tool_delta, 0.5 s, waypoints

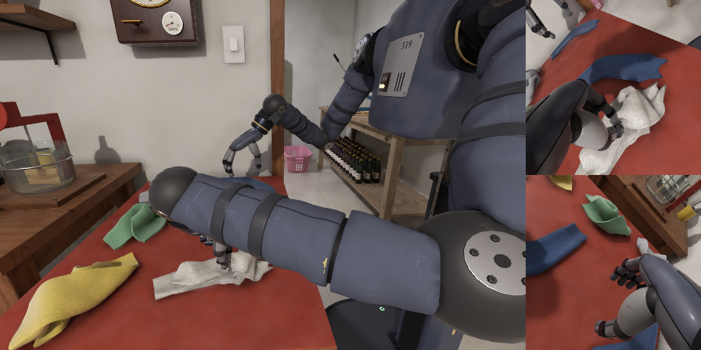R -66 252 717, 0 100 1, -98 0 -20, 66, tips 15 6 124, 21 87 125, 4 87 125, -12 88 121, -27 88 110. L -84 326 391, 0 100 0, -15 0 -99, 0, tips 16 -39 123, 16 -55 125, 7 -45 63, -10 -43 56, -22 -42 51. Base. Camera 1161, -1 35 94, 100 3 0

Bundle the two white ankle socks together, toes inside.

R500500500499500500501t500500500i500500500m500500500r500500500l499501500 L499500507500500499500t501490497i502511496m500500501r500500500l500500500
